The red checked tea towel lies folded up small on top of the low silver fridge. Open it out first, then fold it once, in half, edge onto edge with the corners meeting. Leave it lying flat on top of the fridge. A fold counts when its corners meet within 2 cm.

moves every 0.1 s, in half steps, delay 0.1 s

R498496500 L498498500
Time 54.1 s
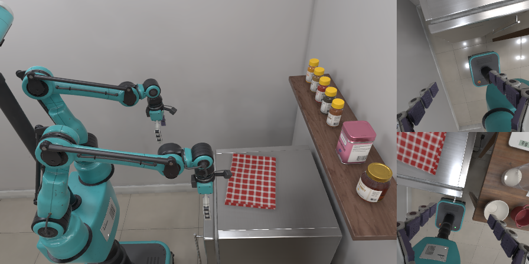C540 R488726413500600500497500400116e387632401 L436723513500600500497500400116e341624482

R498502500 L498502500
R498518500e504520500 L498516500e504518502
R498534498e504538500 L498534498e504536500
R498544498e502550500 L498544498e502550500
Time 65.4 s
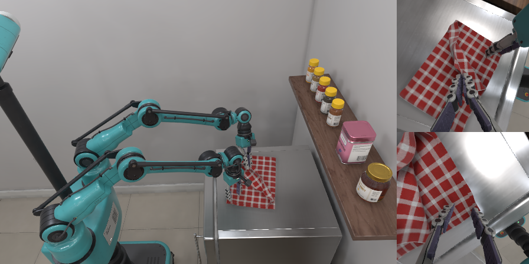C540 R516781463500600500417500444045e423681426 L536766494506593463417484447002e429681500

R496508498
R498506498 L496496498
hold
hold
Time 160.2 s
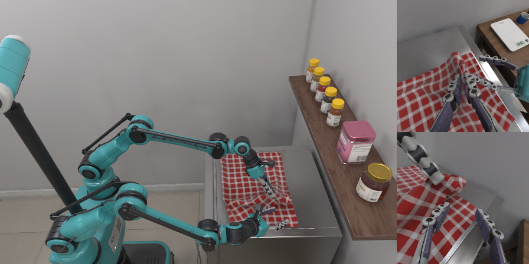C540 R559777428576541550555500417065e425694397 L556761448547582467470480407008e421686479

R514498517
R519496516
R523496514
R525496514
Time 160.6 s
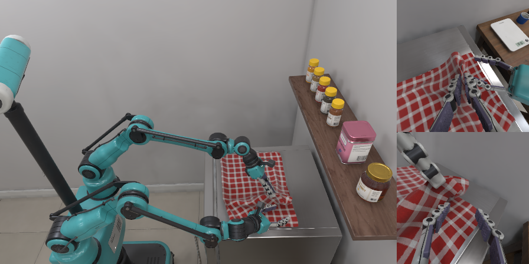C540 R562777431576542550555500417065e426696398 L556761448547582467470480407008e421686479

R527496517502500498500
R524494518
R522492518
R520490518502500496500
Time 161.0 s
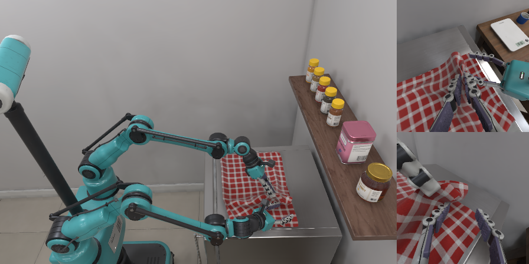C540 R567777434576541550555500417065e428699399 L556761448547582467470480407008e421686479

R521490512
R522490504503500494500
R520488496503500494500
R517486490505500492500
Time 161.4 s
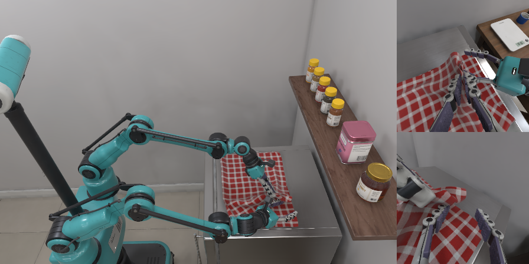C540 R571776437577539551555500417065e430703400 L556761448547582467470480407008e421686479

R513486487505500492500
R511488485505500492500
R511488485505500494500
R511488485503500494500
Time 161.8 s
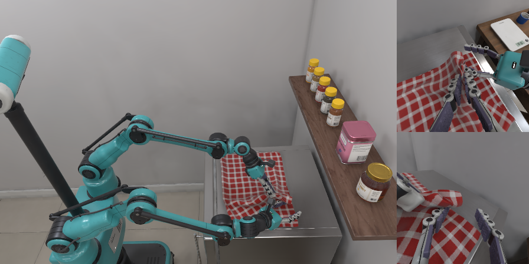C540 R574774435578535552555500417065e431705399 L556761448547582467470480407008e421686479

R510488485502500496500
R510488485502500496500
R510488485
R510488485
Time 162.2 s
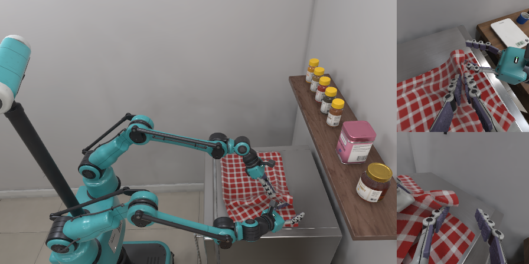C540 R577773432579532553555500417065e432707398 L556761448547582467470480407008e421686479

R510488485
R509488487
R505492490
hold
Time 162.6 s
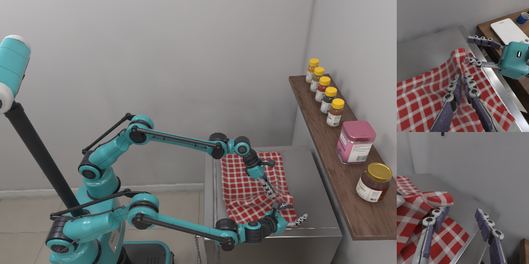C540 R579771429579531553555500417065e432709396 L556761448547582467470480407008e421686479

hold
hold
hold
R499502486496500498500
R501506470491498493500
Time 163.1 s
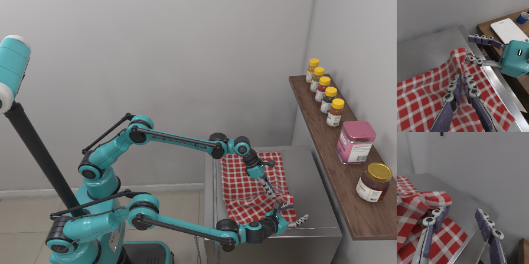C540 R579771429579531553555500417065e432709396 L556761448547582467470480407008e421686479

R498508460485494489500
R490506461479492484500 L498496500498500502500
R475500471478494480500 L498496502493502505500
R460496482476496478500 L500494504487504509500
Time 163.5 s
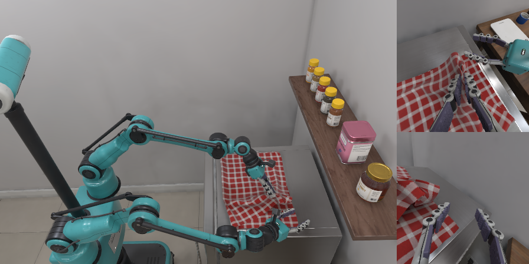C540 R578773422580530552558487419065e433710394 L556761448546582466470479407008e421686479

R453492491476496476500 L499494506483506510500
R450490499476496474500 L501494506483508512500
R449490507476496474500 L500494504483508512500
R448488515476498474500 L502494504481508512500
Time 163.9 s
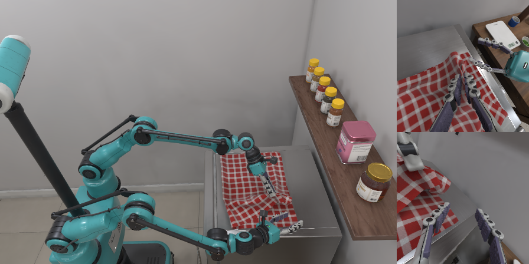C540 R570772420583525550556467424065e430703393 L556761449539581457468468411008e424690482

R450488519477498472500 L500494504481508512500
R453488526477498472500 L499494506481506510500
R459488532477498472500 L500496504487504507500
R464488537478498474500
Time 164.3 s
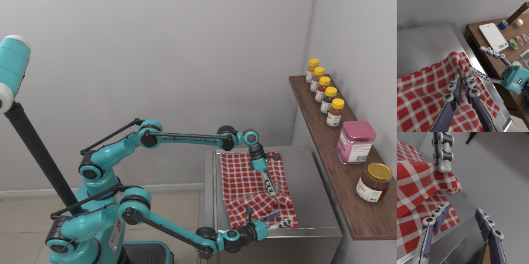C540 R562771424586517548549447431065e427698395 L556760449531578446467456416008e429697485

R475490526486498483500
R487494513493498491500
hold
hold
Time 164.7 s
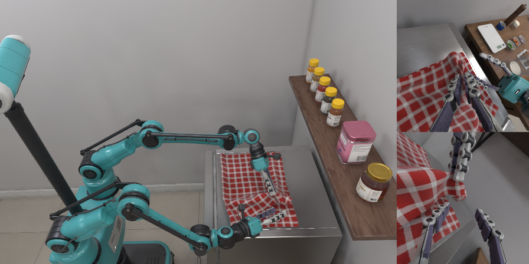C540 R558770428587512547543436436065e426697397 L556760449530578445467454417008e430699485

hold
hold
R495498510496500496500
R494500522493500493500
R499500528493500491500
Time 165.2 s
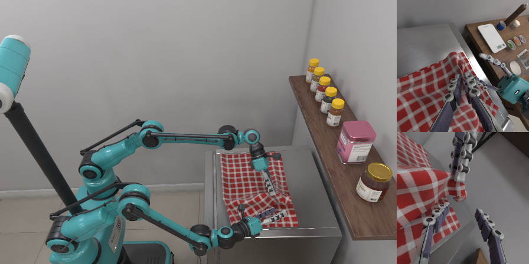C540 R558770429587512548543435437065e427697398 L556760449530578445467454417008e430699485

R505498527495500493500
R514496521
R518496518498498496500
R523496514
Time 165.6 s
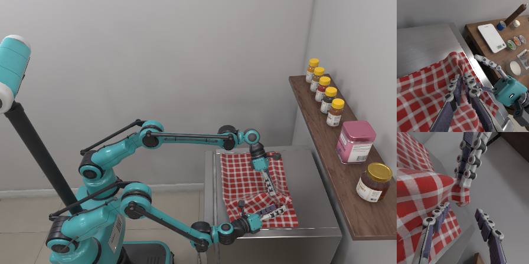C540 R559771434588510547541432439065e427698400 L556760449530578445467454417008e430699485

R525496512
R525496512500500498500
R525496512
R525496512
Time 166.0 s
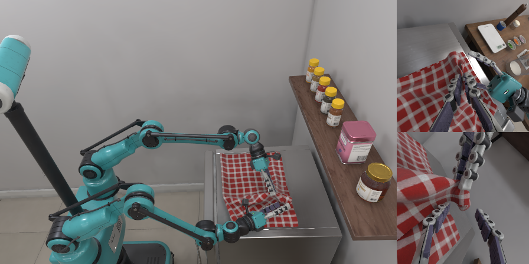C540 R564771436587509548540431440065e429702401 L556760449530578445467454417008e430699485

R523494512502500498500
R521492512502500496500
R519490512503500494500
R511490507
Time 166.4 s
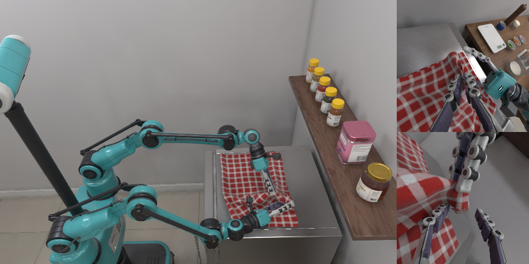C540 R569770439587507548539431439065e430705402 L556760450530578445467454417008e430699485

hold
R500496500
hold
hold
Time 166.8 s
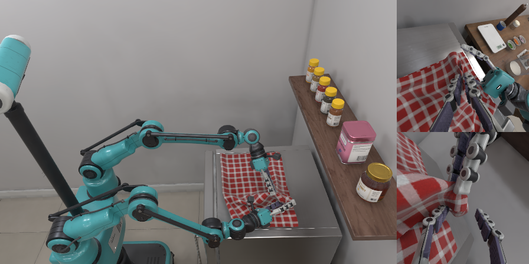C540 R570770439588506548538431439065e431706403 L556760449530578445467454417008e430699485

R498496500
hold
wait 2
R501496506
R505498511
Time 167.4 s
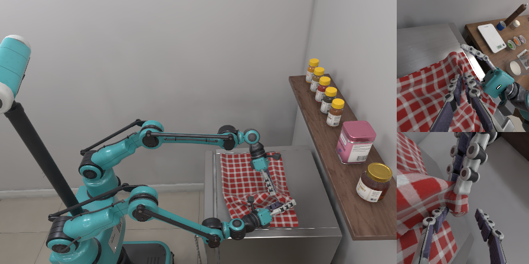C540 R570770439588506548538431439065e431707403 L556760450530578445467454417008e430699485

R509498513
R513498511
R515496510
R516496506
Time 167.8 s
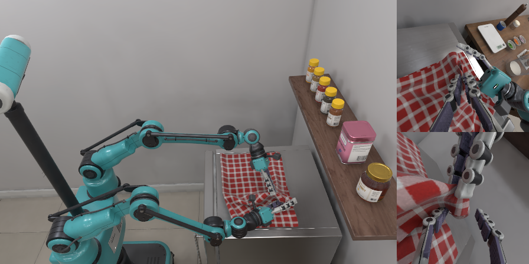C540 R572770442587506548538431439065e432708404 L556760450530578445467454417008e430699485

R512494497502502498500
R511492489504502496500
R508492485506500499500
R508492483506500501500
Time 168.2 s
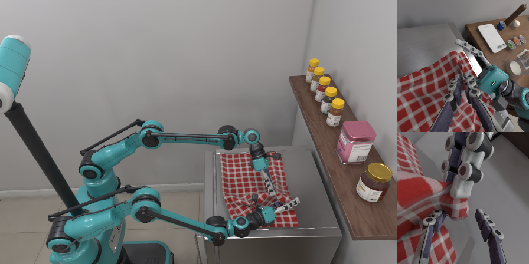C540 R575769441588504547537431438065e432710404 L556760450530578445467454417008e430699485

R506494480506500503500
R504494480506500503500
R504496480
R504494482504500500500
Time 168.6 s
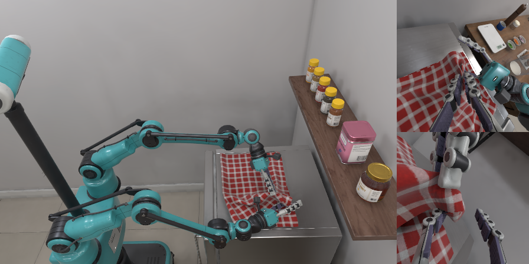C540 R576769438588504548538434435065e433712402 L556760450530578445467454417008e430698485

R504496480504500500500
R504496482
R503496486
hold
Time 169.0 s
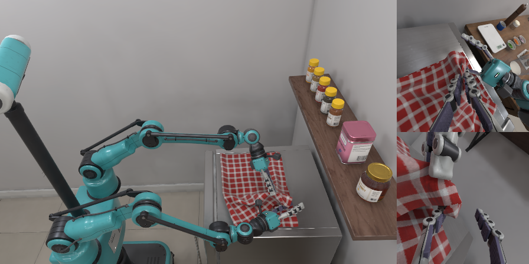C540 R577769435588503548538435434065e433713401 L556760449530578445467454417008e430698485

hold
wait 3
R500496496507502511500
R503496492512502519500
R505498490516502524500
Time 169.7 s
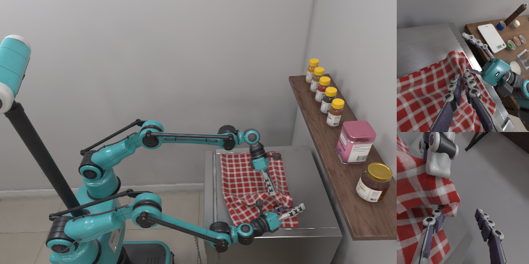C540 R578769434588504548539437433065e433712400 L556760449530578445467454417008e430699485

R505498488518502524500
R505500488518502524500
R505500486518504524500
R507498487518504524500
